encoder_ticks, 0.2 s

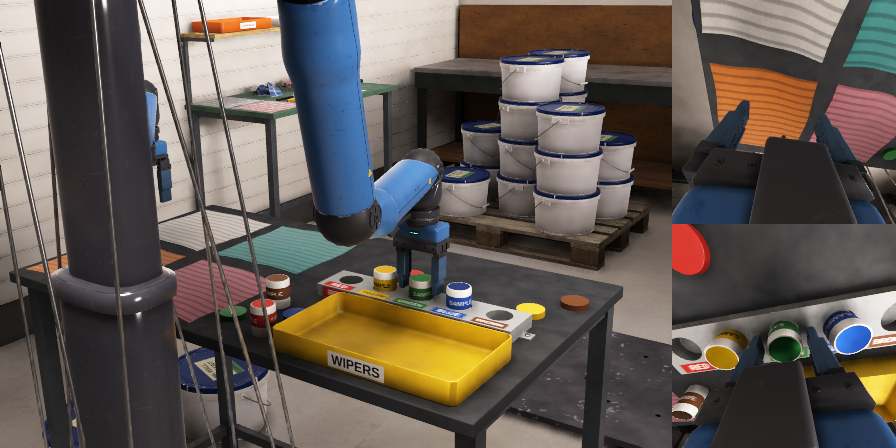R joints -11 7 89 0 -96 11, 474 -139 902, 0 0 -100, 1 -100 0, 62. L joints 45 21 87 0 -108 -45, 420 550 997, 0 0 -100, 0 -100 0, 94. Torso joints 821. Base. Camera -801 -908 1485, 76 58 -30, 60 -80 -3
1923,2130,3058,2048,955,2169,62,2555,2284,3038,2048,822,1541,94,821,0,0,2048

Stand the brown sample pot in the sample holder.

1924,2129,3081,2048,933,2168,62,2555,2284,3038,2048,822,1540,94,821,0,0,2048
